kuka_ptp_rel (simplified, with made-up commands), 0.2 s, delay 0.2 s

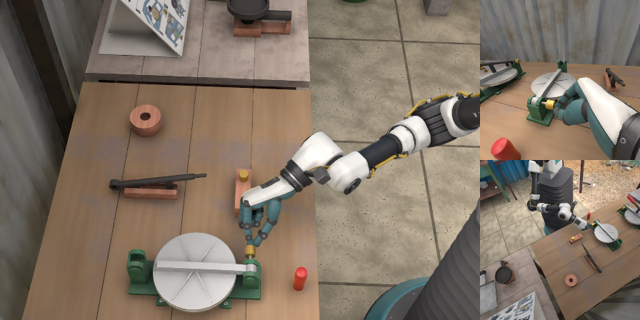R joints -1 34 111 31 -40 54, 529 -320 66, 47 54 -70, 85 -48 21, 0, tips 14 41 123, 17 53 125, 6 44 68, -10 41 61, -22 40 55. Torso joints 329. Base. Camera 827 158 1148, -28 -51 -82, -89 46 1

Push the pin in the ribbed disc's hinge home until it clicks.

PTP_REL {A1 0.74, A2 -1.55, A3 0.09, A4 -0.85, A5 -1.12, A6 -0.69}
SET_base({forward -0.1, left -0.2, turn_left -0.05})
